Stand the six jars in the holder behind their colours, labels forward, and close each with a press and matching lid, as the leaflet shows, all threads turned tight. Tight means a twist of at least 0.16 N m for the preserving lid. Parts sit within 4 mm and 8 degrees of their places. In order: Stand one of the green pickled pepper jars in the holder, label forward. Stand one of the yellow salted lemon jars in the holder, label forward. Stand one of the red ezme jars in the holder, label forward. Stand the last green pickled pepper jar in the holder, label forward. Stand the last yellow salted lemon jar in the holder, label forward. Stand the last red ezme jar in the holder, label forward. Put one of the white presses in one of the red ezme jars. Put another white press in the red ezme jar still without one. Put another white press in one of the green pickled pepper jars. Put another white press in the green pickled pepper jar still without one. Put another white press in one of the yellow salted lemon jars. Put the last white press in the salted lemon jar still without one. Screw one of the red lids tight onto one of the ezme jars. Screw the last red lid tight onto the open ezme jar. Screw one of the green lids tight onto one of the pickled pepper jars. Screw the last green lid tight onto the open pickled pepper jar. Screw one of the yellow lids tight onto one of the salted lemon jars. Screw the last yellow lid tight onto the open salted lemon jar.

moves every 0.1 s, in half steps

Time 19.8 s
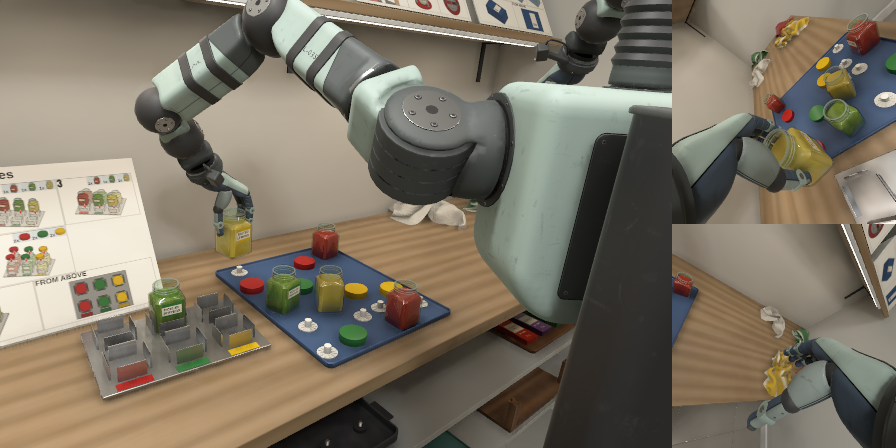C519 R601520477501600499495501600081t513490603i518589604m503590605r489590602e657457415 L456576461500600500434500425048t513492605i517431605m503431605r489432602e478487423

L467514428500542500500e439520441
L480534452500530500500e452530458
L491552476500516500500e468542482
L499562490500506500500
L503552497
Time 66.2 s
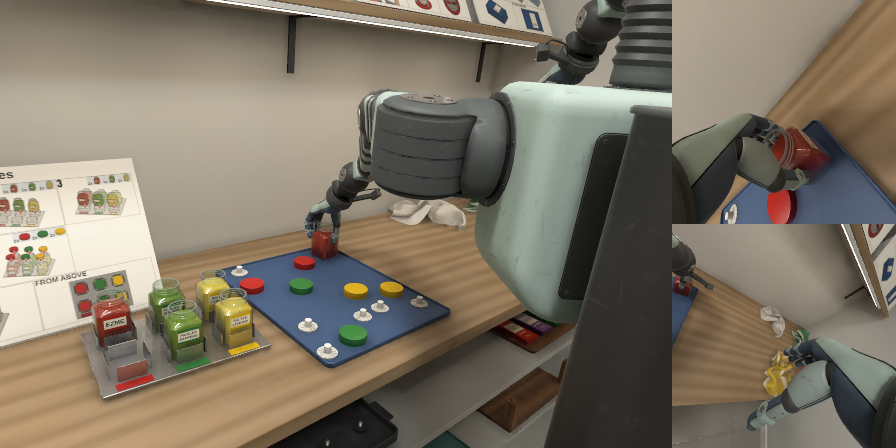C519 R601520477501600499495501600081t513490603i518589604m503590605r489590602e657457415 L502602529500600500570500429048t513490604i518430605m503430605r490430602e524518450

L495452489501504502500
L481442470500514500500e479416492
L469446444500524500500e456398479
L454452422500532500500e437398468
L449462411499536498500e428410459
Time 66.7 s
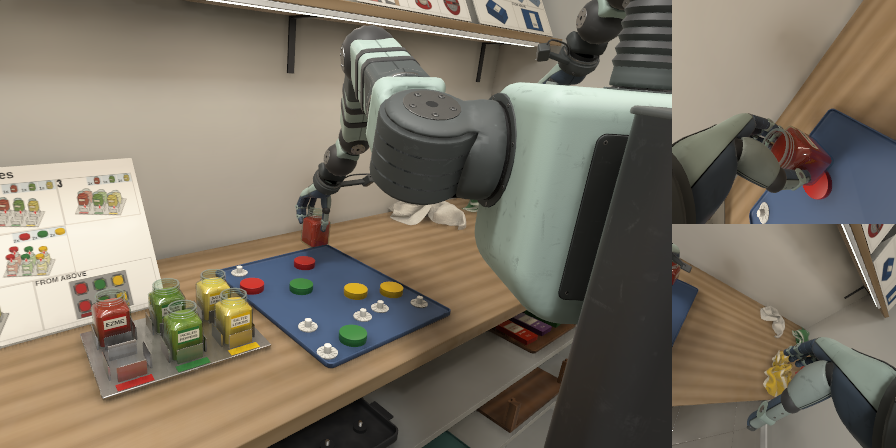C519 R601520477500600500495501600081t513490603i518589604m503590605r489590602e657457415 L494589517499600500554500416048t514490604i518430605m503430605r490430602e515495445

L445470405499538498500e428426452
L445470404499538498500t500466491
L445470404500538500500
L445468405500538500500
L445468405499538498500
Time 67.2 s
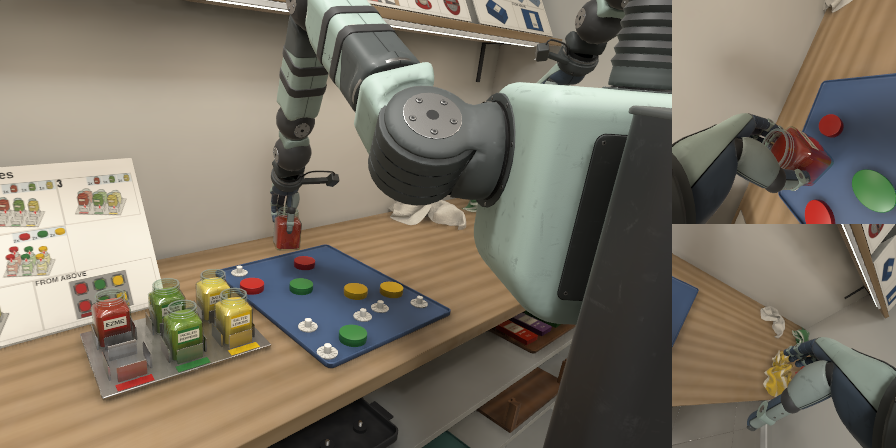C519 R601520477501600499495501600081t513490603i518589604m503590605r489590602e657457415 L479582492500600500522500402048t513490604i518430605m503430605r490430602e495478430

L445468405499538498500
L445470405500538500500
L446472407500538500500
L445476405500538500500
L445482405500538500500
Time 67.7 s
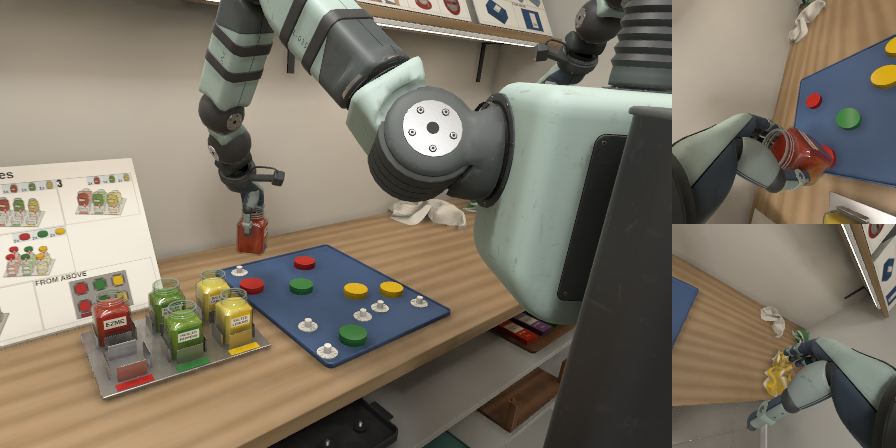C519 R601520476501600499495501600081t513490603i518589604m503590605r489590602e657457415 L464576466500600501487501401048t513490604i518430605m503430605r490430602e479472409

L445490404500538500500
L445494404498536501500
L445496404498536501500e474516476
L443496404500538500500e475524484
L442498402500538500500e471532488
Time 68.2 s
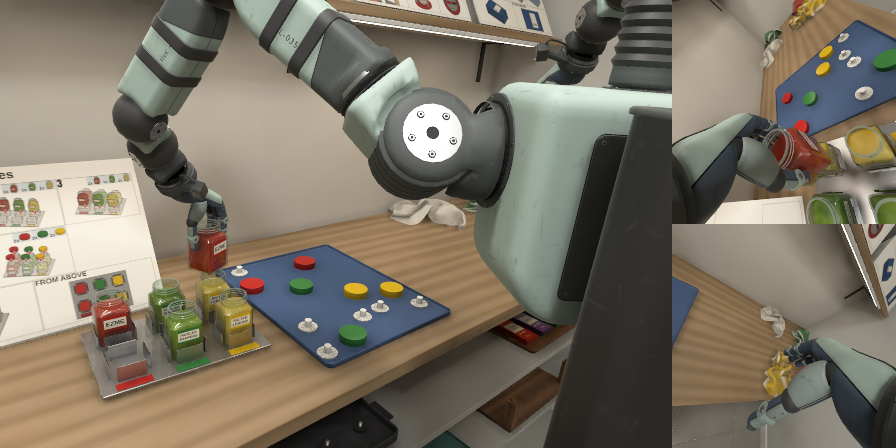C519 R601520477501600499495501600081t513490603i518589604m503590605r489590602e657457416 L448576440500600500453500412048t513490604i518430605m503430605r490430602e471475399

L445496404500538500500e467536478
L445496404500538500500e464540469
L445496404500536500500e461548466
L447496405500534500500e461554459
L451500410500534500500e462558447
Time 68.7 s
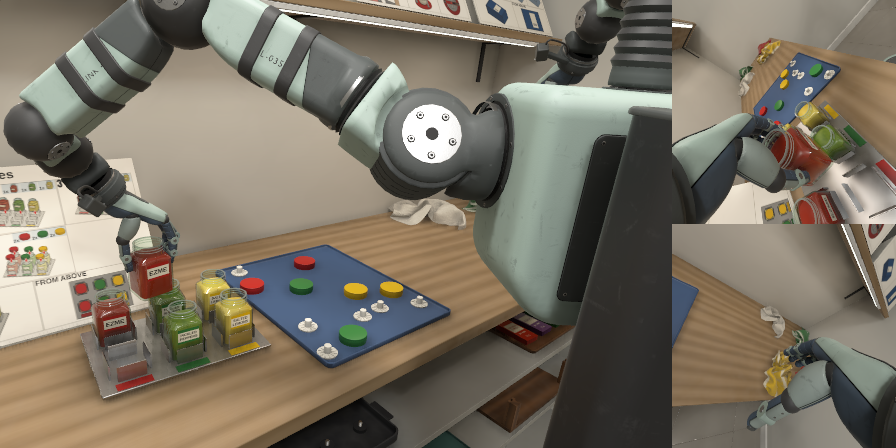C519 R601520476501600500495501600081t513490603i518589604m503590605r489590602e657458415 L433576415500600500426500432048t513490604i518430605m503430605r490430602e461486390

L461516430500530500500e467562449
L473534452500522500500e474560462
L488554474498512501500
L497562490
L501552498
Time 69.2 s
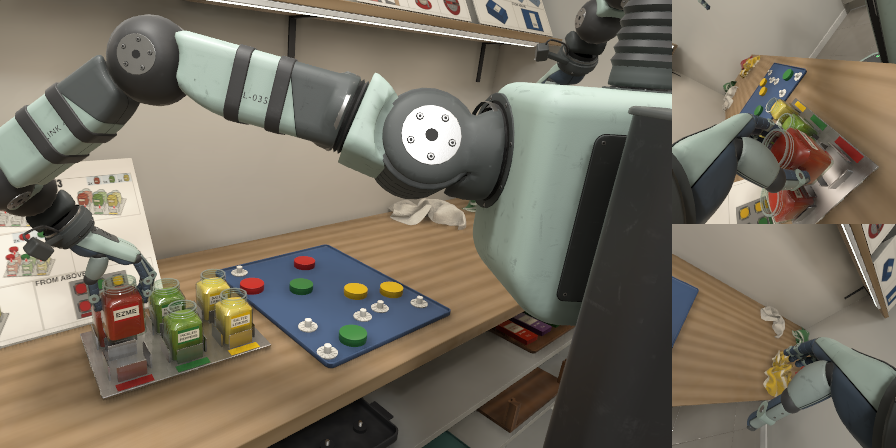C519 R601520477501600499495501600081t513490603i518589604m503590605r489590602e657458416 L428589406501600500417500444048t513491604i518430605m503430605r490430602e454501382

L504534499
L503514497
hold
hold
hold
hold
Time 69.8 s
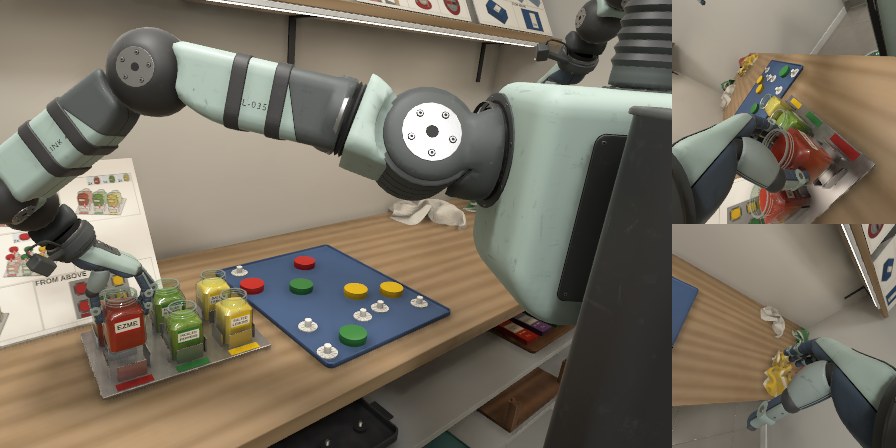C519 R601520477501600500495501600081t513490603i518589604m503590605r489590602e657458416 L428592406500600500418500443048t513491604i518430605m503430605r490430602e454504382

hold
L504496499
L504496501
hold
L504496499
hold
Lt502466491m501510499r500505500
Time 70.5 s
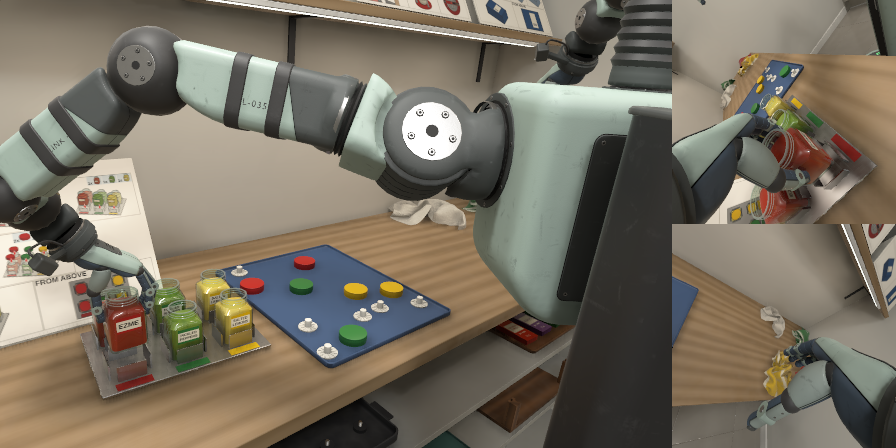C519 R601520477501600499495501600081t513490603i518589604m503590605r489590602e657458416 L428592406500600500418500443048t513491604i518430605m503430605r490430602e454504383

L503504495
L502514493502502499500
L502522491
L502524493
L503524497
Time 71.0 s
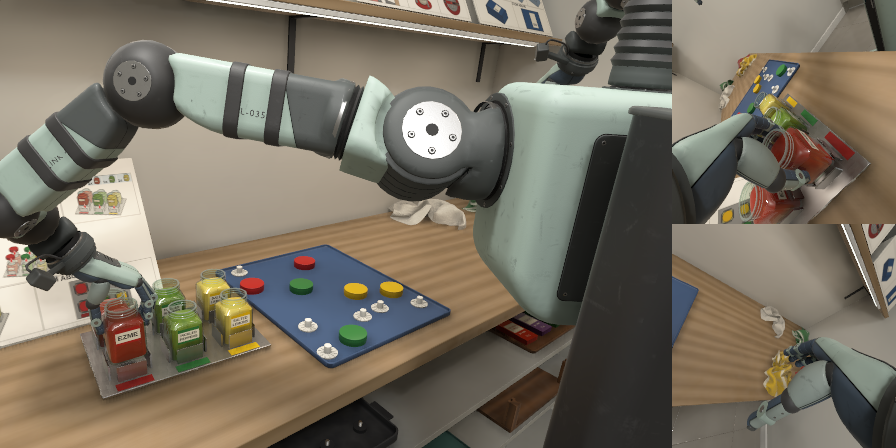C519 R601520476501600500495501600081t513490603i518589604m503590605r489590602e657458416 L428597405501600500417501444048t513490604i518430605m504430606r489430602e453508382

L504522499501500502500
L504520499
L503516497
L501510498
hold
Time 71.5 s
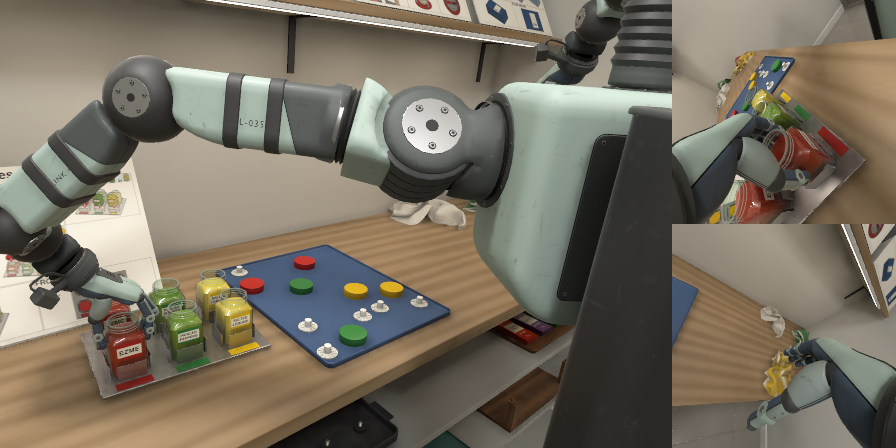C519 R601520477501600499495501600081t513490603i518589604m503590605r489590602e657458416 L428603405500600500417500444048t513490604i518430605m504430606r489430602e453512381

L504498499
hold
hold
Lt501482497i499510499m500505499r500503500
L501494498t499500500i500501500m500501500r500501500
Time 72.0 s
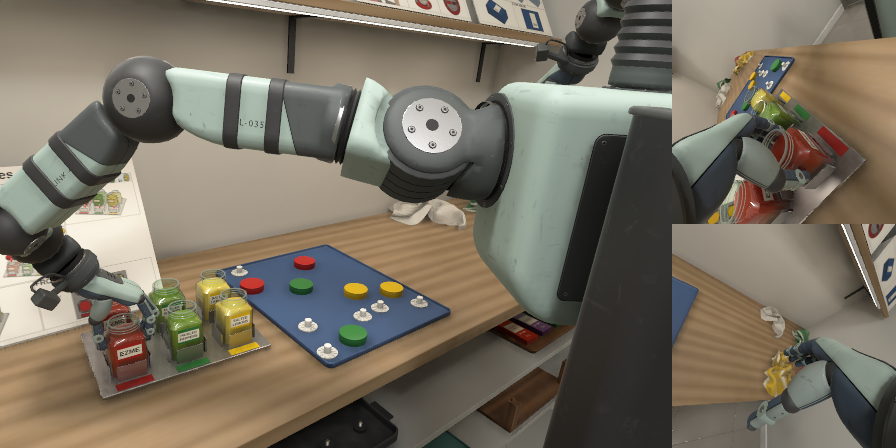C519 R601520477501600499495501600081t513490603i518589604m503590605r489590602e657458416 L428603405500600500417500444048t513491604i518430605m504430606r489430602e453511381

Lt500501500i500499500m500499500r500499500
L504492499
L503492497t500499500i500499500m500499500r500498500
L501490498t500500499i500499500m500499500r500498500
L501478498t500504500i500495500m500495500r500495500
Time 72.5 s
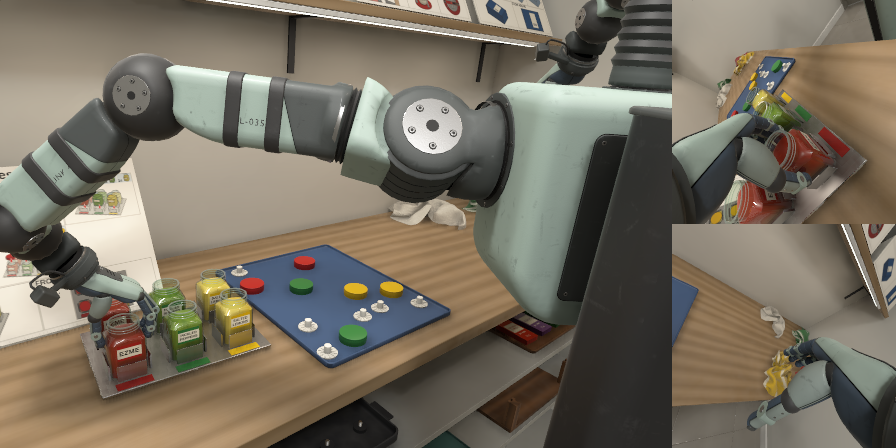C519 R601520476501600500495501600081t513490603i518589604m503590605r489590602e657458416 L428602405500600501417500444053t513493604i518428605m504428606r489428602e453511381

L501464498t500509500i500492500m500492500r500492500
L504452499i500492500m500492500r500493500
L504450499t500504500i500496500m500496500
L504458499t501500500i500501500m499500500r501500500
L503472497t500499500m499502500
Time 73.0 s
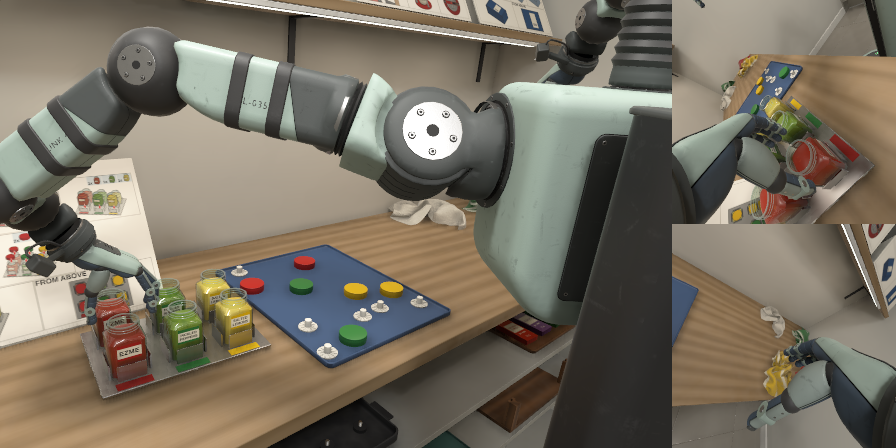C519 R601520477501600499495501600081t513490603i518589604m503590605r489590602e657458416 L428591405500600500417500444069t513501604i518420605m504420606r489420603e454504383

L501486498
hold
hold
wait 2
Lt500501500i500499500m500499499r500501500
Lt500504500i501495500m501497500r500515497
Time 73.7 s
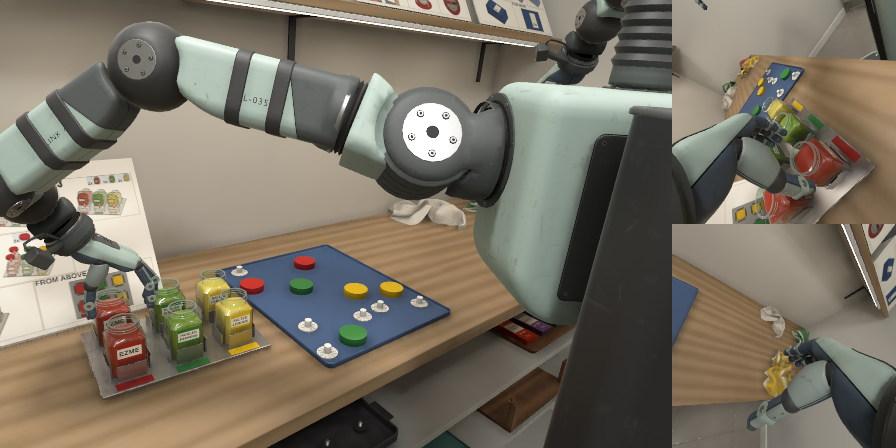C519 R601520477501600500495501600081t513490603i518589604m503590605r489590602e657458416 L428589405500600500417500444067t513501604i518421605m503421605r490421603e454503383

Lt500507500i502492500m502493500r500537484
Lt500508499i502492499m502491500r501541464
Lm501492500r502527461
Lt500503499
hold
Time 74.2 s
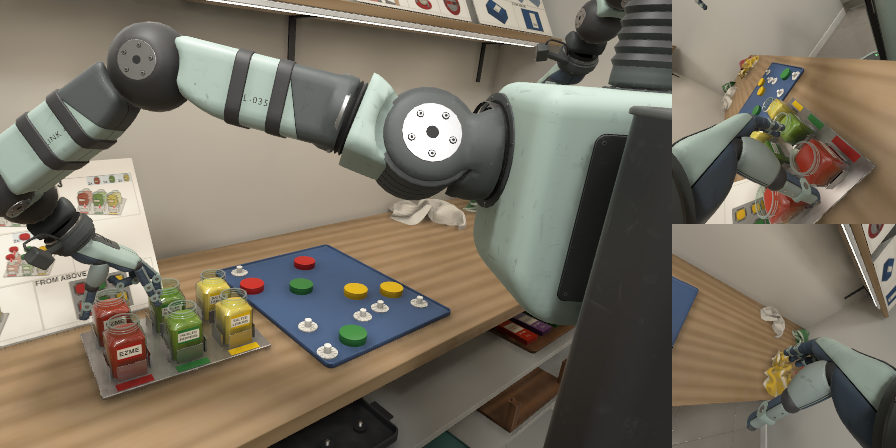C519 R601520476501600500495501600081t513490603i518589604m503590605r489590602e657458416 L428589405500600500417500444080t512510603i520411604m505410606r491467561e454503383

Lr501500495
L504496499t500494501i500502500m500502499r500499496
L507488510500490500500t500490501i500505501m500505499r500499497
L513482523500480500500t500488501i500507501m500508500
L523484543500466500500t500489500i500509500m500510500
